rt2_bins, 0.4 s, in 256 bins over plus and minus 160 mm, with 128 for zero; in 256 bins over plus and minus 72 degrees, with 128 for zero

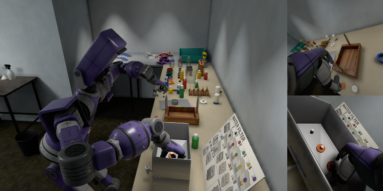R 495 -207 185, -7 -16 -98, 91 40 -13, 20, tips 17 22 107, 17 70 107, 6 44 65, -10 42 58. L 399 397 218, 0 0 -100, -72 -70 0, 28, tips 16 -17 107, 16 -76 107, 6 -43 74, -10 -40 66. Base. Camera 507 -847 818, -16 89 -43, 99 16 -4

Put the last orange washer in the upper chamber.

0 107 129 199 131 126 122 193 128 128 128 128 129 128 128 127 134 128 127 132 100 172 96 128 128 152 181 128 128 128 128 128 128 128 128 128 128 128 128 128 128 128
